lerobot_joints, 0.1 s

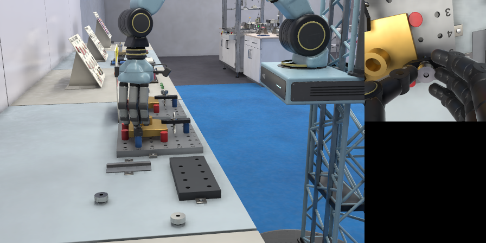R joints -3 30 16 118 -12 32 -53, 610 176 101, 1 4 -100, 16 99 4, 23, tips 0 -23 176, 30 17 177, 0 24 179, -30 17 177. Torso joints 537. Base. Camera 522 1415 427, -4 -96 -27, -100 4 -1
{"j1.pos": -3.3, "j2.pos": 30.3, "j3.pos": 16.4, "j4.pos": 117.5, "j5.pos": -11.7, "j6.pos": 32.4, "j7.pos": -53.4, "grip.pos": 15, "thumb_x.pos": 0.0, "thumb_y.pos": -23.1, "thumb_z.pos": 175.7, "index_x.pos": 30.3, "index_y.pos": 16.9, "index_z.pos": 176.9, "middle_x.pos": 0.0, "middle_y.pos": 23.6, "middle_z.pos": 178.8, "ring_x.pos": -30.3, "ring_y.pos": 17.4, "ring_z.pos": 177.0, "t1.pos": 536.6, "forward.pos": 0.0, "left.pos": 0.0, "turn_left.pos": 0.0}

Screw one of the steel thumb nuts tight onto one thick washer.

{"j1.pos": -10.1, "j2.pos": 29.5, "j3.pos": 9.1, "j4.pos": 117.6, "j5.pos": -7.8, "j6.pos": 32.0, "j7.pos": -33.8, "grip.pos": 5, "thumb_x.pos": 0.0, "thumb_y.pos": -18.0, "thumb_z.pos": 173.8, "index_x.pos": 30.3, "index_y.pos": 17.7, "index_z.pos": 177.0, "middle_x.pos": 0.0, "middle_y.pos": 15.2, "middle_z.pos": 176.6, "ring_x.pos": -30.3, "ring_y.pos": 17.6, "ring_z.pos": 176.9, "t1.pos": 536.6, "forward.pos": 0.0, "left.pos": 0.0, "turn_left.pos": 0.0}
